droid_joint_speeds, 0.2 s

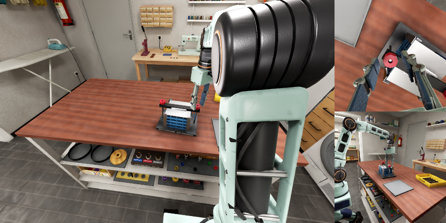R joints -32 19 -35 87 11 78 -44, 511 43 158, 0 0 -100, -64 77 0, 50. Torso joints 235. Base. Head 6 40. Camera 4 144 521, 76 8 -64, 11 -99 0

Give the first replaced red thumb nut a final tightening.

[-0.07, -0.13, -0.02, -0.18, -0.09, 0.25, 0.25, 0.62, 0.000, 0.000, 0.000, 0.00, 0.00, 0.00]
